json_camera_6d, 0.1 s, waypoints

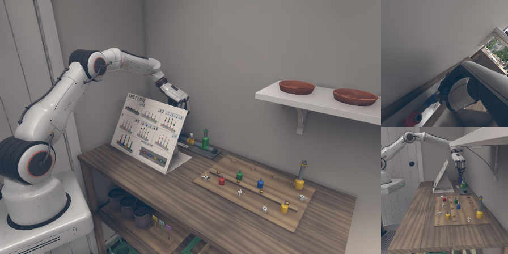R -64 -55 1296, -1 90 43, 97 11 -20, 5, tips 20 52 176, 34 77 177, 9 78 177, -15 61 79, -31 60 72. Base. Camera 639, 2 -91 -41
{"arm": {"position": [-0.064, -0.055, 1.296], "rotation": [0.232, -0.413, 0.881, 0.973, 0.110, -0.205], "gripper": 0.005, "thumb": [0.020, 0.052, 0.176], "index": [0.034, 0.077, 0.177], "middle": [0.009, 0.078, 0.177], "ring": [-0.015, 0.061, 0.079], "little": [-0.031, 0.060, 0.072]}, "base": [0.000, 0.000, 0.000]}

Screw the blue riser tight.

{"arm": {"position": [-0.064, -0.055, 1.296], "rotation": [0.291, -0.399, 0.870, 0.957, 0.133, -0.259], "gripper": 0.000, "thumb": [0.023, 0.065, 0.172], "index": [0.032, 0.072, 0.176], "middle": [0.008, 0.072, 0.175], "ring": [-0.015, 0.062, 0.079], "little": [-0.030, 0.059, 0.073]}, "base": [0.000, 0.000, -0.001]}
